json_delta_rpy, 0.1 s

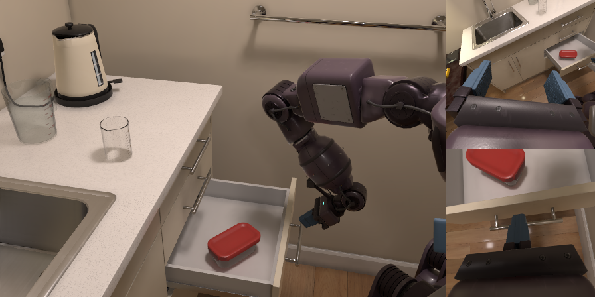R 235 -474 607, 52 -52 -68, -70 -72 1, 0. L 549 89 1153, 44 -85 -29, -86 -31 -41, 94. Camera 1017 302 1536, -45 -72 -53, -85 53 0

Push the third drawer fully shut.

{"right": {"position": {"x": 1.0, "y": -1.2, "z": -12.2}}}
